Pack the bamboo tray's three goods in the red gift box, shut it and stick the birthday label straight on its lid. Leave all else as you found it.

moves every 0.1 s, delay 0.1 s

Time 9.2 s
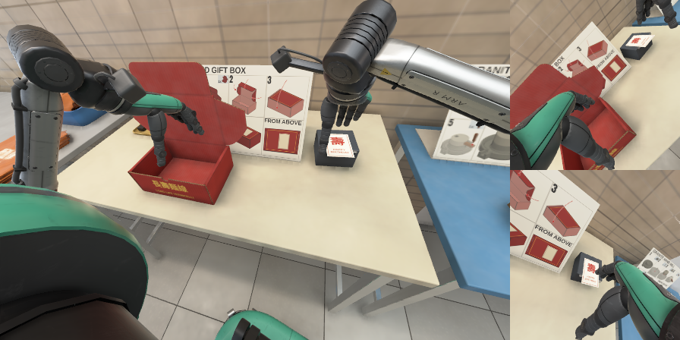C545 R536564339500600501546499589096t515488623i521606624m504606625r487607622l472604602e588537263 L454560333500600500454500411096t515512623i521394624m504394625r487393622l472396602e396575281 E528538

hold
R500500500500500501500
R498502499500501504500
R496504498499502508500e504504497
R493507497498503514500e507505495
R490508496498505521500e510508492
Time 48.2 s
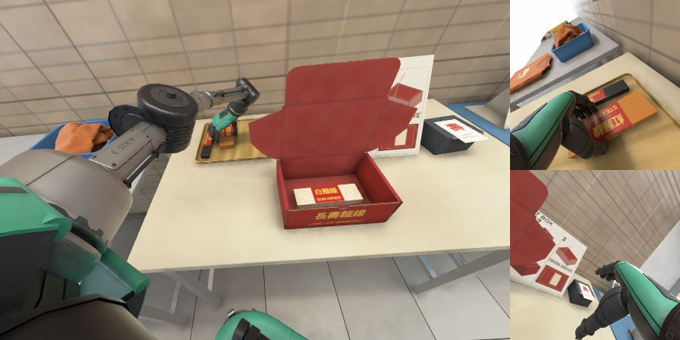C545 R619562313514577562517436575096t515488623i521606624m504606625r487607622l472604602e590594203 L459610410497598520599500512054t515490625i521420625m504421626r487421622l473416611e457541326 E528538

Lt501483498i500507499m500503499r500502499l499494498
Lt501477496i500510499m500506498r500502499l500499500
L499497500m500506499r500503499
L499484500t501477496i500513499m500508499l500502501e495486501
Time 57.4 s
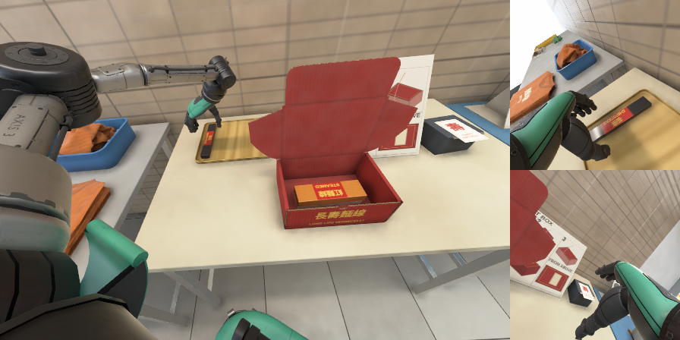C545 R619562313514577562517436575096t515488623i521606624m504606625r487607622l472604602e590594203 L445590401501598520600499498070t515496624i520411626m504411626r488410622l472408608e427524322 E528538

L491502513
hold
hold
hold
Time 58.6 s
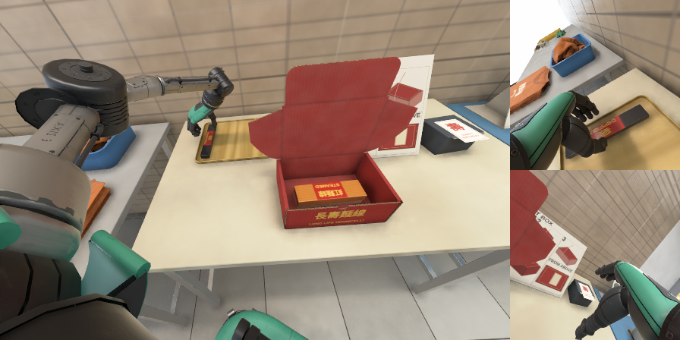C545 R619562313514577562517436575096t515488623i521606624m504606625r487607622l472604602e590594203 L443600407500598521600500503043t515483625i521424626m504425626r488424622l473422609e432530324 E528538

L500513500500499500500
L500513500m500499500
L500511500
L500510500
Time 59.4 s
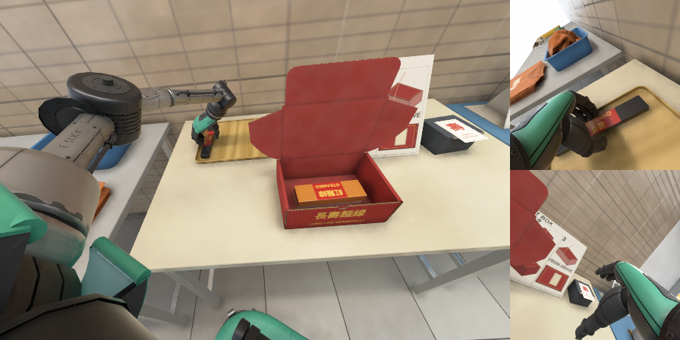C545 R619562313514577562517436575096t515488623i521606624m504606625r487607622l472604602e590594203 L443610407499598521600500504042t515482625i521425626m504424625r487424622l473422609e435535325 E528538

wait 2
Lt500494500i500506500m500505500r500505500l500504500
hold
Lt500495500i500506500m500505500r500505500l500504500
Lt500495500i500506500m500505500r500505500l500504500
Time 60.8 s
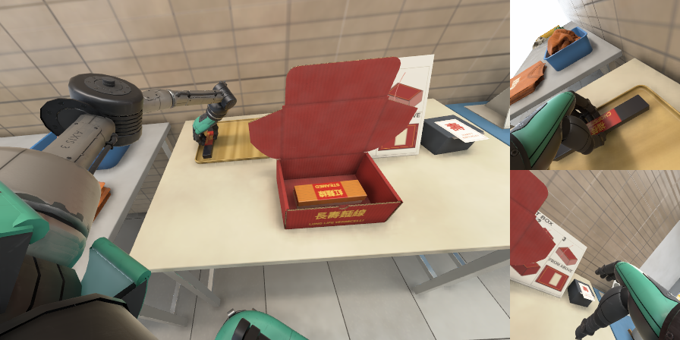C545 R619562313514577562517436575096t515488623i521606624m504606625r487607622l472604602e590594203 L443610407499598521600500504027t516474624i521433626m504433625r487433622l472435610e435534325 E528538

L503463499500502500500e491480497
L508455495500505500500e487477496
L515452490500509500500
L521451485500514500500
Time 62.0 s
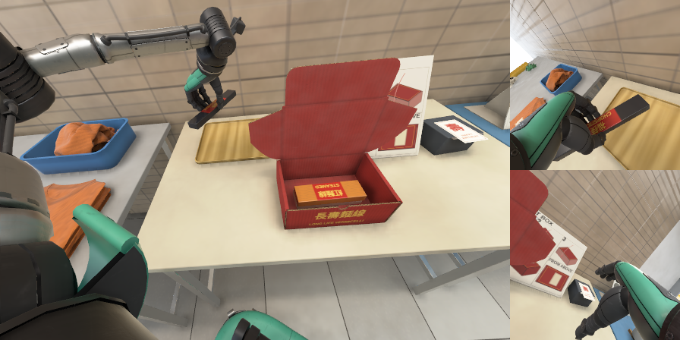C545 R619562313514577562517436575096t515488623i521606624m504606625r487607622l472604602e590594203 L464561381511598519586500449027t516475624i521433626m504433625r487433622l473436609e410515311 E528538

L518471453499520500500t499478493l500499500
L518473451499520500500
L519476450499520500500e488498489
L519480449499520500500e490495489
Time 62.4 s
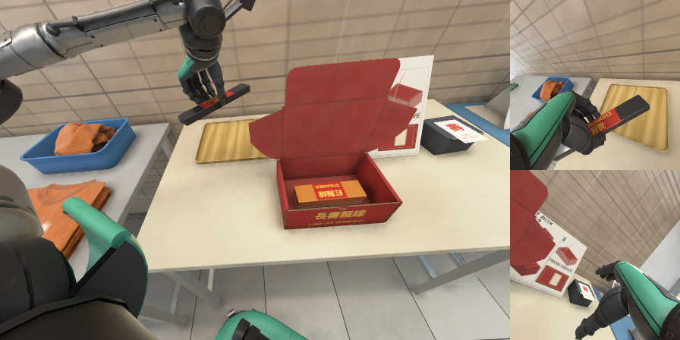C545 R619562313514577562517436575096t515488623i521606624m504606625r487607622l472604602e590594203 L472549362515598515568501427027t515475624i521433626m504433625r487433622l473435609e403515306 E528538

L521484449498519500500
L523487449498519500500
L528494451499519500500
L535503455499518500500
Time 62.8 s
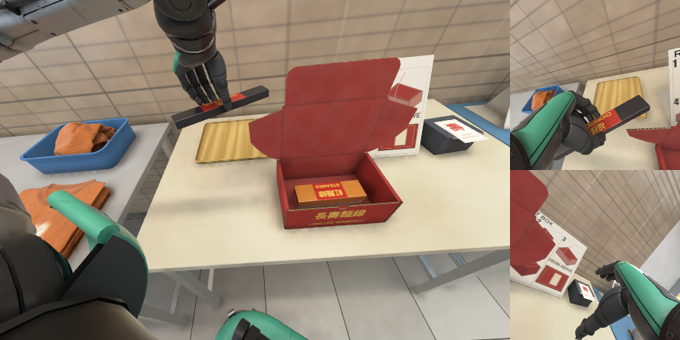C545 R619562313514577562517436575096t515488623i521606624m504606625r487607622l472604602e590594203 L481542341519598511546501411027t515475624i521433626m504433625r487433622l473435609e402512304 E528538

L542513464498515500500e522480510
L546522475498512500500r501504499l499500500
L549528486499510500500
L550532494499508500500
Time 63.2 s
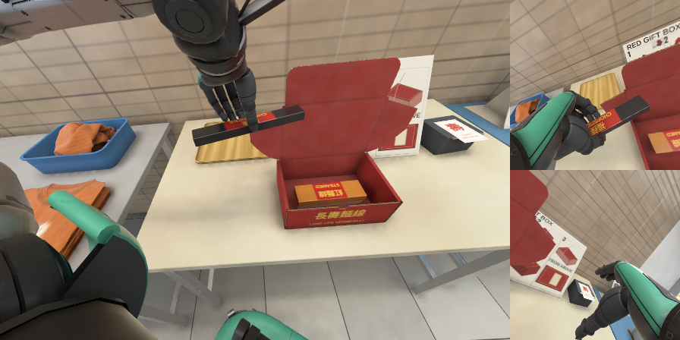C545 R619562313514577562517436575096t515488623i521606624m504606625r487607622l472604602e590594203 L498548327519598506528501404027t515475624i521433626m504433625r487433622l473435609e414504310 E528538

L549534500499507499500e547492519
L548535504499506499500e547496517
L548536505500505499500e550501516
L548537504500505499500e550506515
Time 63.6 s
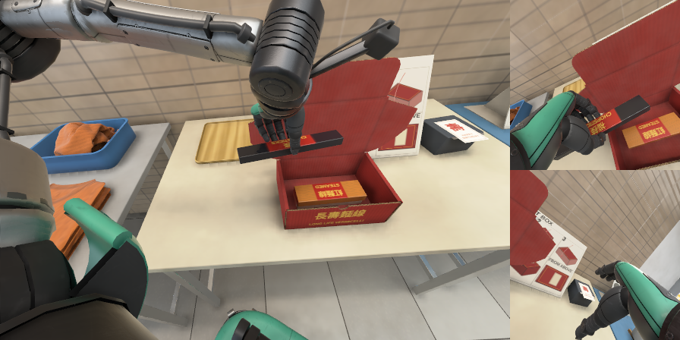C545 R619562313514577562517436575096t515488623i521606624m504606625r487607622l472604602e590594203 L518562328519598504519500402027t515475624i521433626m504433625r488433622l472435609e433502317 E528538

L547537502500506499500e548509512
L544537499499507499500e545512509
L538533496500506499500e539512506
L529525495500505499500
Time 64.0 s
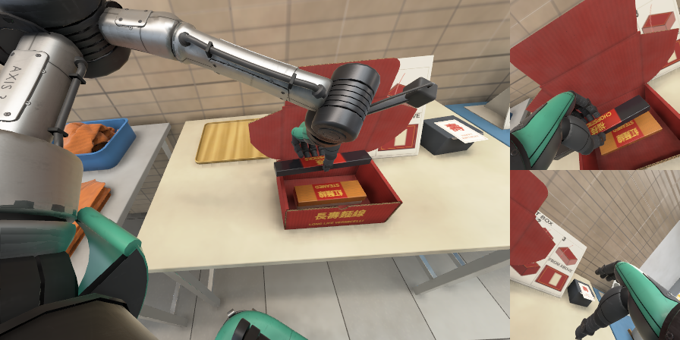C545 R619562313514577562517436575096t515488623i521606624m504606625r487607622l472604602e590594203 L536577328520598502510500401027t515475624i521433626m504433625r488433622l472435609e452506321 E528538

L518516496500503499500
hold
hold
L500500499
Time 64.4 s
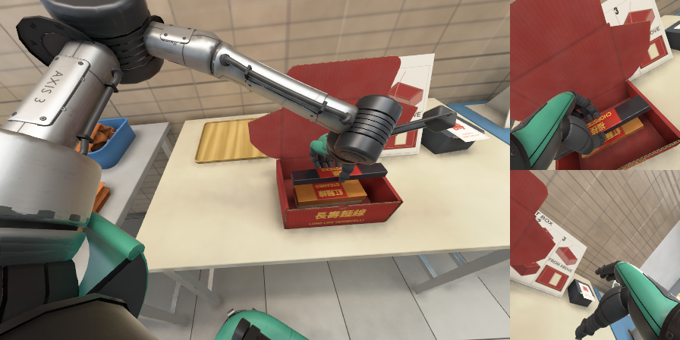C546 R619562313514577562517436575096t515488623i521606624m504606625r487607622l472604602e590594203 L542581327520598502507500400027t515475624i521433626m504433625r488433622l472435609e456508321 E528538

Lm500505499l501501500
L500508502500501500500
L498520507500502500500
L497531509
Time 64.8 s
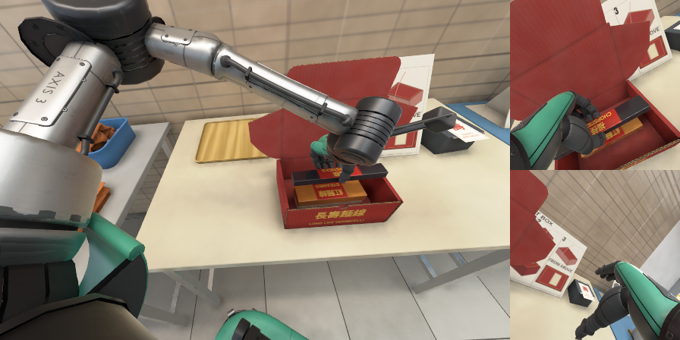C545 R619562313514577562517436575096t515488623i521606624m504606625r487607622l472604602e590594203 L542584327521598501506500400027t515475624i521433626m504433625r488433622l473435609e456510322 E528538

L498534508e504515504
L499530505e506512503
L500522503e505509502
L500514500
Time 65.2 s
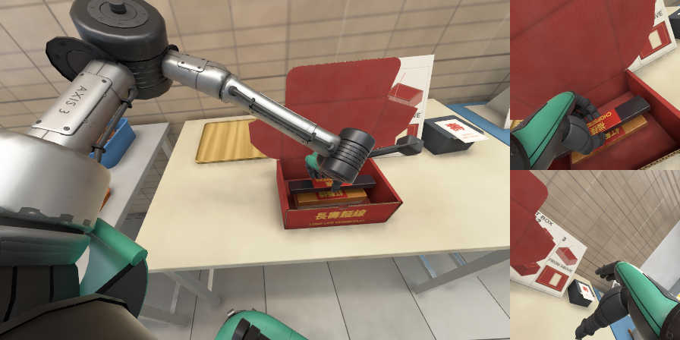C545 R619562313514577562517436575096t515488623i521606624m504606625r487607622l472604602e590594203 L542597330521598501505500400027t515475624i521433626m504433625r488433622l473435609e458516324 E528538

L500506500
hold
Lt499478494m500505498r501505498l499499500
hold
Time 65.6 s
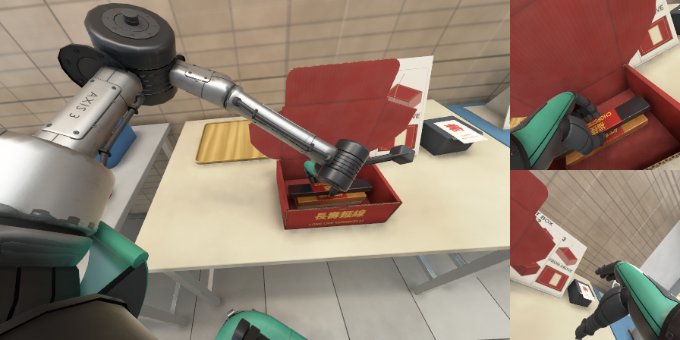C545 R619562313514577562517436575096t515488623i521606624m504606625r487607622l472604602e590594203 L542599331521598502505501400027t515475624i521434626m504433625r488434621l472434609e459517324 E528538

R501499502501500500500t500505501i500495501m500494500r500494500l500496502 L500501499t499489497i500507498m500502499r500502499
R504497506502499500500t500510501i500490501m500489500r500489500l500492504 Lt500499500i500499500m500500501r500500501l501501500
R506496508503498499500t500513503i500493502m500495500r500494500l500496502 L500500499t500501500m500499500r500499500l501500500
R507495509504497499500t500502500i500499500r500499500l500503499 L500499500t500501500i500498500m500498500r500498500l501499500
R507495510505497500500t500501500i500499500m500499500r500498500l500501500 Lt500501500i500498500m500498500r500497500l500497500
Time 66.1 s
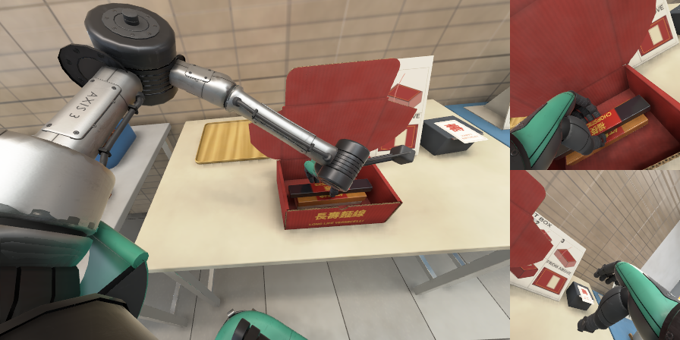C545 R621561316513574566514433573085t515499625i521598626m504599625r488599622l472600605e591593205 L542599331521598501505500400031t515477625i522431626m504431625r488432622l473434609e459517324 E528538

R508494511505497500500t500517501i500491501m500493500l500497502 L500498500t500502500i500497500m500497500r500497500l500497500
R509494513505497499500t500500499i500500499m500498500r500498500l500501499 L500490498t500507500i500491500m500492500r500491500l499489500
R510493514506497499500t500504500i500499500m500498500r500499500l500499501 L500476496t500507500i500491500m500492500r500491500l500489500
R510493514506497499500t500491499i500503499m500501500l500498501 L501462494501501500500m500494500l500491500e493481495
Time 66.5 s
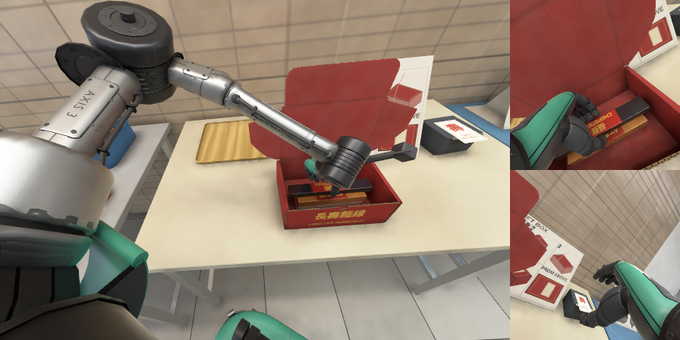C545 R624558322510569571511428569077t515503625i521595626m504595625r488596622l472600605e593592208 L542595330521598501505500400044t515483625i522423626m504424625r488423622l473424609e458515323 E528538

R510494513506497499500l501496502 L502453494503501500500l500495500e493476493
R509494512505497499500l501498501 L506452495507503500500e498474491
R509494512505497499500 L510457498513504500500i499501500
R508493512505497499500 L514463500517506499500
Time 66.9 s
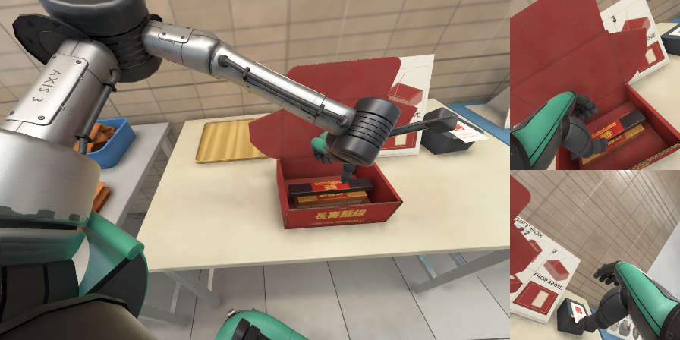C545 R628556327508564577507423563082t515498625i521595625m504595625r488596622l472597606e595589212 L544576329521597510501510401048t515485625i521421626m504422625r488421622l473419609e457505320 E528538

R508496511505498500500 L515470500518507499500
R507496509504498500500 L516472502519507499500
R505496507503498499500 L515473503519506499500e515484488
R504497506503499499500 L515473502519506499500
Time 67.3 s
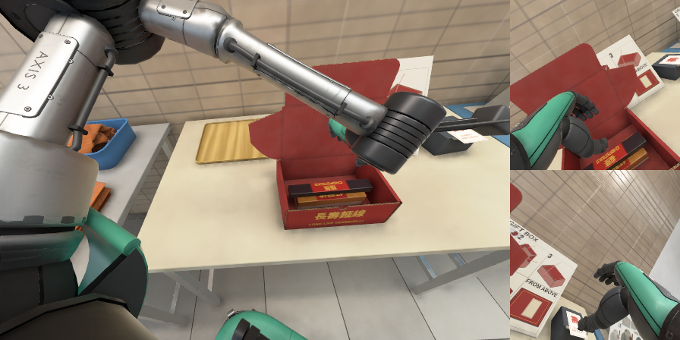C545 R631554331505560580504420559082t515498625i521595625m504595625r488596622l473597606e596588215 L551564330524591533493536407048t515485625i521422626m504422625r488421622l473419609e462499316 E528538

R504497505503499500500 L515472502519506499500
R502497504502499500500 L515472502519506499500
R501499502 L515473503519507499500
L515474503519507499500e510487488
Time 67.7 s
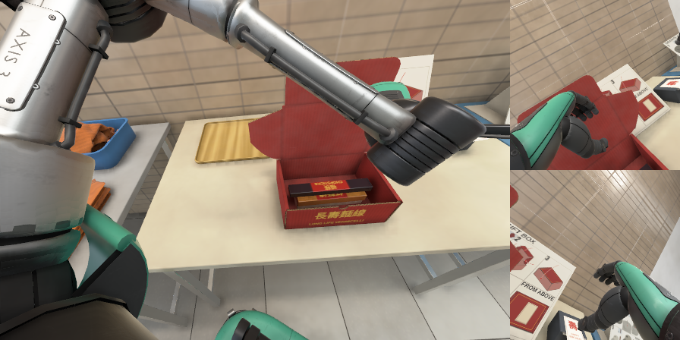C545 R632553333504557582503418557082t515498625i521595625m504595625r488596622l473597606e596587217 L557552332529579554485559421048t515485625i521422626m504422625r488421622l473419609e467494312 E528538

L515474503519506499500e510490490
L515473502519506499500e507499497
L515474503518507499500e503504502
L514476503517507499500e501506504
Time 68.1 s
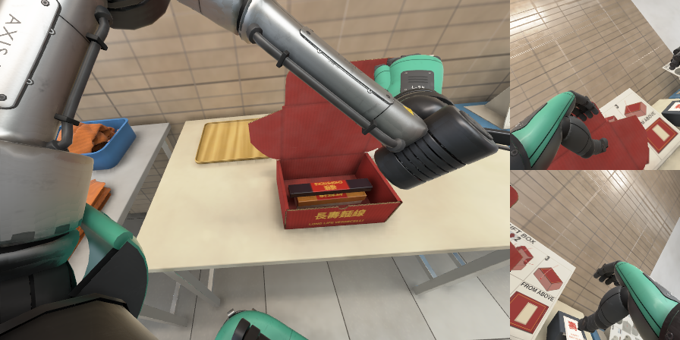C545 R632553333504557582503418557082t515498625i521595625m504595625r488596622l473597606e596587217 L563541334535563570479578441048t515485625i521422626m504422625r488421622l473419609e469492310 E528538

L512479503516506499500e501507505
L508485502511504499500e501508505
L504492501506502499500e500504503
hold
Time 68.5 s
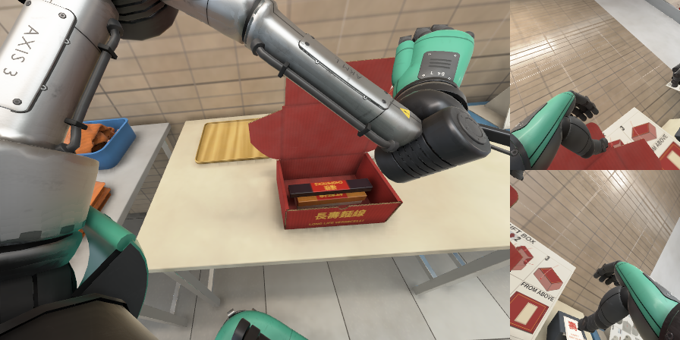C545 R632553333505557582503418557082t515498625i521595625m504595625r488596622l473597606e596587217 L567534335539550577477586455048t515485625i521422626m504422625r488421622l473419609e470494312 E528538

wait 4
L499500500
hold
hold
L500500500
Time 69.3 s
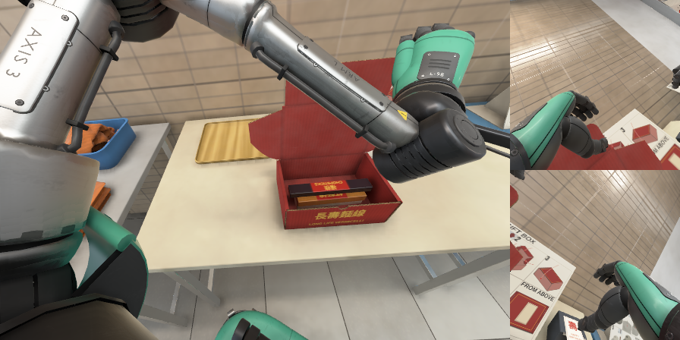C545 R632553333504557582503418557082t515498625i521595625m504595625r488596622l473597606e596587217 L567534335540550577477587456048t515485625i521422626m504422625r488421622l473419609e470494312 E528538

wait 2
B498496505
B495490514
B491482525
B488474535
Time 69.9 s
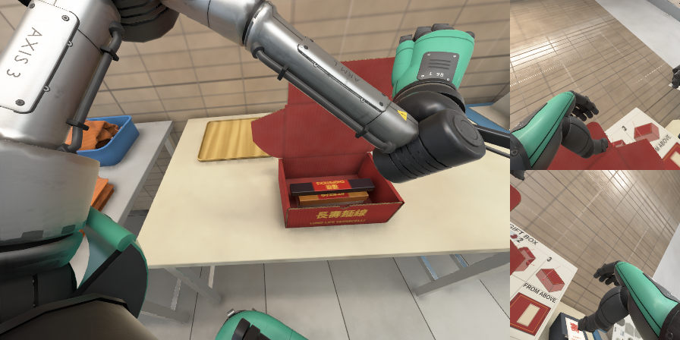C546 R632553333505558582503418557082t515498625i521595625m504595625r488596622l473597606e596587216 L567534335540550577477587456048t515485625i521422626m504422625r488421622l473419609e470494311 E528538

B484467544
B482462552
B481458557
B480454562
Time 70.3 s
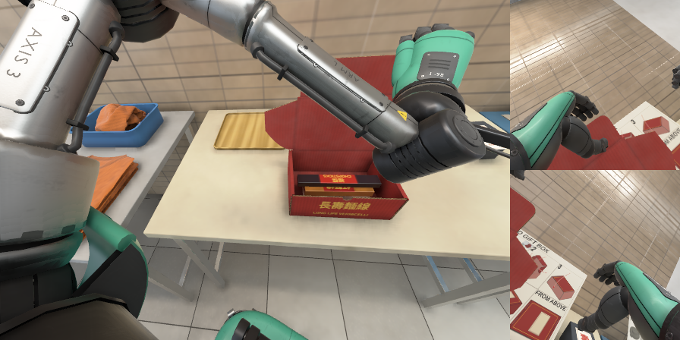C545 R632553333505557582503418557082t515498625i521595625m504595625r488596622l473597606e596587217 L567534335540550577477587456048t515485625i521422626m504422625r488421622l473419609e470495312 E528538

B479452564
B478452564
B479453562
B480456559
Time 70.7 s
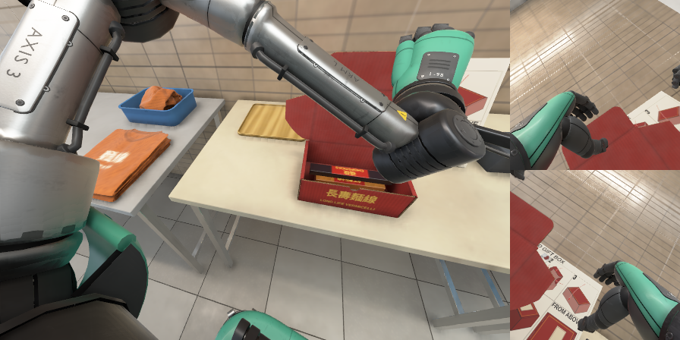C545 R632553333504557582503418557082t515498625i521595625m504595625r488596622l473597606e596587217 L567534335540550577477587456048t515485625i521422626m504422625r488421622l473419609e470495312 E528538

B482461553
B484467546
B487472537
B491479528
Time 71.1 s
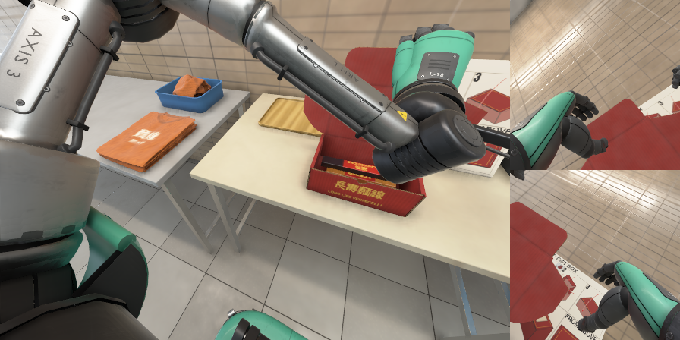C545 R632553333504557582503418557082t515498625i521595625m504595625r488596622l473597606e596587217 L567534335540550577477587456048t515485625i521422626m504422625r488421622l473419609e470495312 E528538

B494488517
hold
hold
hold
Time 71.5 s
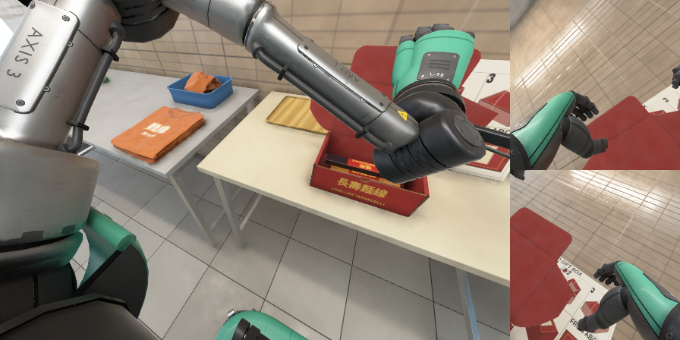C545 R632553333504557582503418557082t515498625i521595625m504595625r488596622l473597606e596587217 L567534335540550577477587456048t515485625i521422626m504422625r488421622l473419609e470495312 E528538

hold
hold
Le499504503
L500500499e495520514
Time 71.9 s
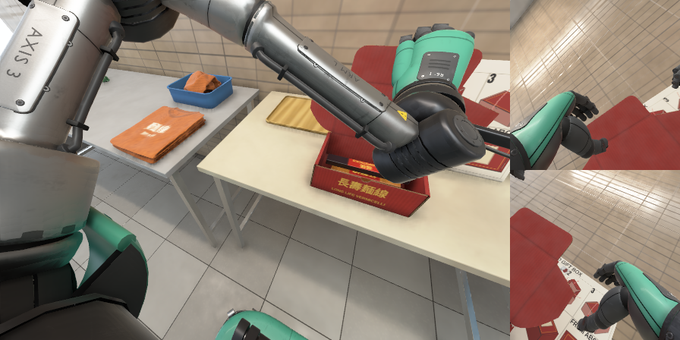C545 R632553333504557582503418557082t515498625i521595625m504595625r488596622l473597606e596587217 L567534335540550577477587456048t515485625i521422626m504422625r488421622l473419609e469495312 E528538

Le492536523
L500500500e491545525
Re500499501 Le493546520
L501500499e494547517
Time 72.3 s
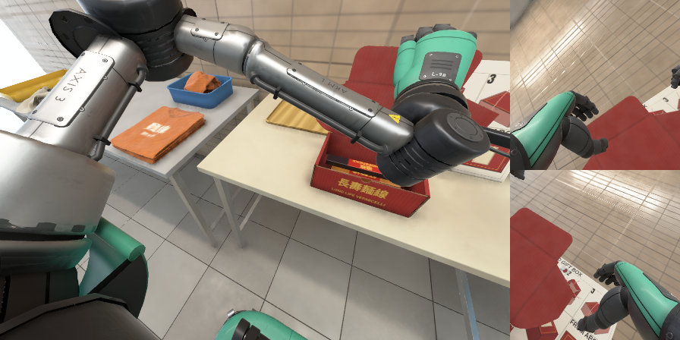C545 R632553333504557582503418557082t515498625i521595625m504595625r488596622l473597606e596587217 L567534335539550577477586455048t515485625i521422626m504422625r488421622l473419609e467511321 E528538

L501499499500501499500e495548513
Le497549509
L500499499e499550505
Le501550501
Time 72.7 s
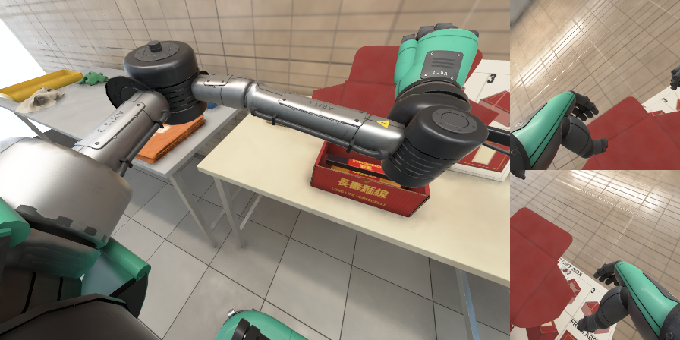C545 R632553333504557582503418557082t515498625i521595625m504595625r488596622l473597606e596587217 L567534335540550577477586455048t515485625i521422626m504422625r488421622l473419609e466531325 E528538

Le502549497
Le504549494
L501499499e505549490
Le507549486
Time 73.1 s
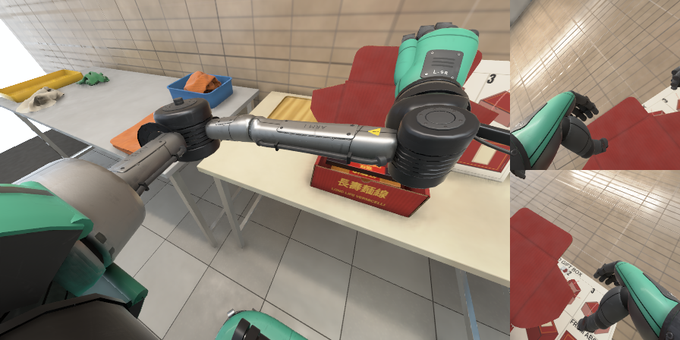C545 R632553333504557582503418557082t515498625i521595625m504595625r488596622l473597606e596587217 L567534335539551577476586455048t515485625i521422626m504422625r488421622l473419609e467551323 E528538

L500498499e508548481
L500499499500500499500e510547477
Le511545473
L500499499e513543469
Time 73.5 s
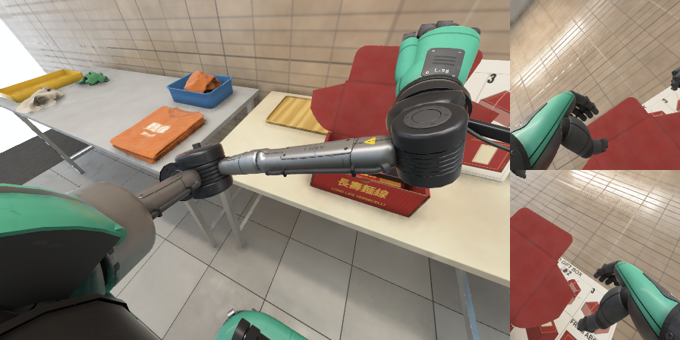C545 R632553333505557582503418557082t515498625i521595625m504595625r488596622l473597606e596587217 L567534335539551577476586455048t515485625i521422626m504422625r488421622l473419609e471570314 E528538

L500499499501500499500e514541465
L500498499e516538461
L500498500e516532458
Le511520470
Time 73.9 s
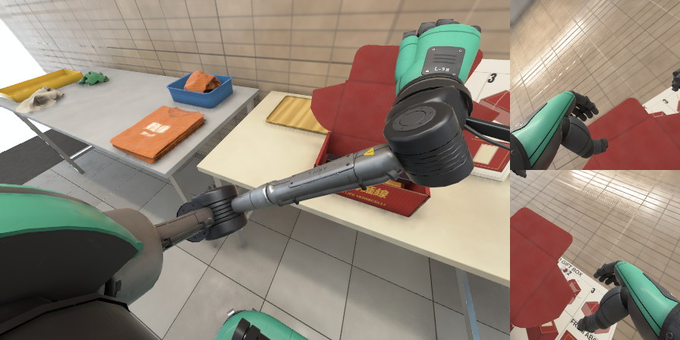C545 R632553333504557582503418557082t515498625i521595625m504595625r488596622l473597606e596587217 L567534335540550577476586456048t515485625i521422626m504422625r488421622l473419609e477585298 E528538

hold
hold
hold
L500500500
